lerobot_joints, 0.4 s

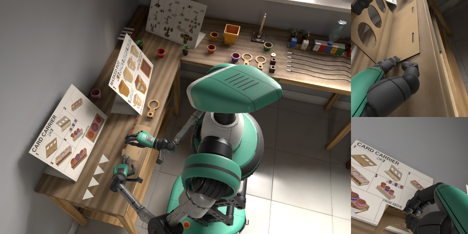R joints 12 29 -68 96 -75 -66 118, 442 -51 864, 79 10 -61, 61 -18 77, 0, tips 15 59 118, 23 70 125, 6 73 125, -10 43 56, -22 42 51. L joints 28 30 -52 76 72 -46 -55, 436 78 743, 3 -3 -100, -30 95 -4, 48, tips 52 -87 76, 28 -143 98, 6 -156 99, -10 -38 59, -21 -38 55. Torso joints 353. Base. Camera 45 567 2153, 13 -54 -83, -97 -23 0
{"right_j1.pos": 12.0, "right_j2.pos": 28.5, "right_j3.pos": -67.6, "right_j4.pos": 96.5, "right_j5.pos": -74.7, "right_j6.pos": -65.7, "right_j7.pos": 118.0, "right_grip.pos": 0, "right_thumb_x.pos": 15.4, "right_thumb_y.pos": 59.0, "right_thumb_z.pos": 118.1, "right_index_x.pos": 23.4, "right_index_y.pos": 70.1, "right_index_z.pos": 124.8, "right_middle_x.pos": 6.0, "right_middle_y.pos": 72.6, "right_middle_z.pos": 125.3, "right_ring_x.pos": -10.2, "right_ring_y.pos": 42.8, "right_ring_z.pos": 55.6, "right_little_x.pos": -22.0, "right_little_y.pos": 41.8, "right_little_z.pos": 50.6, "left_j1.pos": 27.6, "left_j2.pos": 30.0, "left_j3.pos": -52.3, "left_j4.pos": 75.8, "left_j5.pos": 72.3, "left_j6.pos": -45.5, "left_j7.pos": -55.5, "left_grip.pos": 50, "left_thumb_x.pos": 51.7, "left_thumb_y.pos": -86.9, "left_thumb_z.pos": 75.8, "left_index_x.pos": 28.0, "left_index_y.pos": -142.8, "left_index_z.pos": 98.1, "left_middle_x.pos": 6.1, "left_middle_y.pos": -156.1, "left_middle_z.pos": 98.8, "left_ring_x.pos": -9.9, "left_ring_y.pos": -37.9, "left_ring_z.pos": 58.5, "left_little_x.pos": -20.7, "left_little_y.pos": -37.8, "left_little_z.pos": 54.5, "t1.pos": 353.1, "forward.pos": 0.0, "left.pos": 0.0, "turn_left.pos": 0.0}

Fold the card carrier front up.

{"right_j1.pos": 14.4, "right_j2.pos": 28.4, "right_j3.pos": -63.8, "right_j4.pos": 97.9, "right_j5.pos": -62.3, "right_j6.pos": -59.6, "right_j7.pos": 109.9, "right_grip.pos": 0, "right_thumb_x.pos": 20.5, "right_thumb_y.pos": 81.1, "right_thumb_z.pos": 102.1, "right_index_x.pos": 21.6, "right_index_y.pos": 53.1, "right_index_z.pos": 119.9, "right_middle_x.pos": 5.4, "right_middle_y.pos": 51.2, "right_middle_z.pos": 117.1, "right_ring_x.pos": -10.3, "right_ring_y.pos": 43.0, "right_ring_z.pos": 55.3, "right_little_x.pos": -21.6, "right_little_y.pos": 41.8, "right_little_z.pos": 50.5, "left_j1.pos": 29.4, "left_j2.pos": 28.2, "left_j3.pos": -54.5, "left_j4.pos": 73.0, "left_j5.pos": 68.0, "left_j6.pos": -47.5, "left_j7.pos": -51.8, "left_grip.pos": 32, "left_thumb_x.pos": 51.8, "left_thumb_y.pos": -86.8, "left_thumb_z.pos": 75.9, "left_index_x.pos": 23.4, "left_index_y.pos": -130.2, "left_index_z.pos": 109.6, "left_middle_x.pos": -2.3, "left_middle_y.pos": -139.7, "left_middle_z.pos": 114.3, "left_ring_x.pos": -10.1, "left_ring_y.pos": -37.7, "left_ring_z.pos": 58.6, "left_little_x.pos": -20.1, "left_little_y.pos": -37.2, "left_little_z.pos": 54.5, "t1.pos": 352.6, "forward.pos": -0.2, "left.pos": 0.0, "turn_left.pos": 0.0}
